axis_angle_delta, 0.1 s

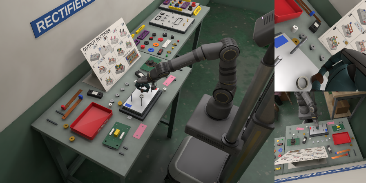R 461 178 85, 0 -1 -100, 100 6 0, 7, tips 15 25 90, 15 51 92, 5 38 53. Base. Camera -17 999 1032, 37 -60 -71, -85 -53 0

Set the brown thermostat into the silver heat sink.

position: 0.1 0.5 -1.5; rotation: 0.75 -0.37 -0.54 0.5; gripper: 0.0; thumb: 0.1 0.7 -0.3; index: 0.1 -0.7 -0.4; middle: 0.0 0.0 0.0
base: 0.0 0.0 0.0
